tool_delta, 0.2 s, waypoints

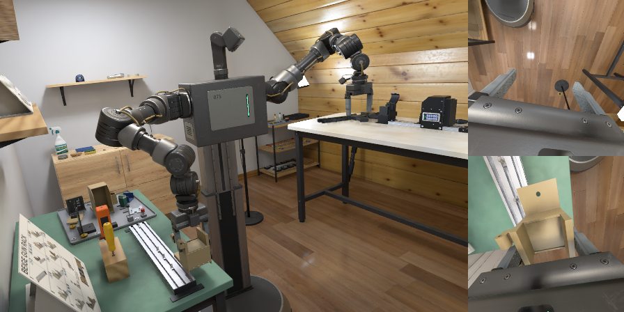R -185 544 946, 0 100 0, 85 0 53, 84. L 533 245 1437, 0 100 0, 90 0 43, 110. Base. Camera 1527, -2 27 96, 100 9 0

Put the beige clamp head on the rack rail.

R500500497500500500487 L501501500500500500500 B500500500
